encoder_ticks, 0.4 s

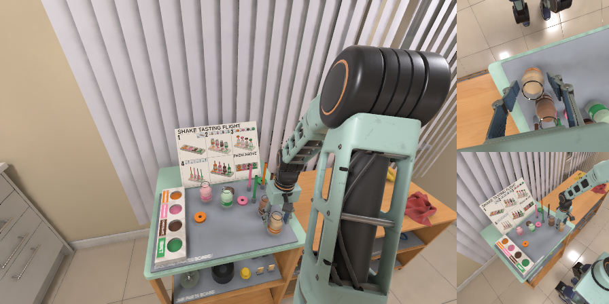R joints 28 25 10 121 -7 35 -12, 414 -132 83, -1 0 -100, 0 100 0, 69. Torso joints 384. Base. Camera 8 120 699, 81 -14 -57, -17 -99 0
2361,2332,2162,3422,1963,2450,1909,69,384,0,0,2048

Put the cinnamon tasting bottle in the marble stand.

2355,2355,2155,3428,1956,2418,1915,61,384,0,0,2048
